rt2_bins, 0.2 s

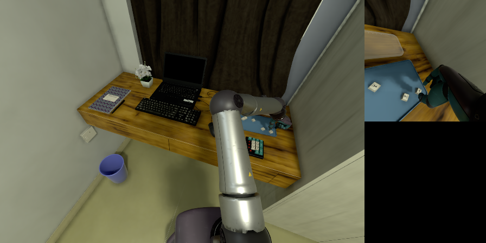R 579 -360 44, 1 0 -100, 28 -96 0, 12, tips 15 28 124, 15 66 126, 7 43 74, -10 41 66, -22 39 59. Base. Camera 22 154 694, 68 1 -74, 1 -100 0

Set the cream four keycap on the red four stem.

0 128 128 121 128 130 128 224 128 128 128 128 128 128 128 128 128 128 128 128 128 128 128 128 128 128
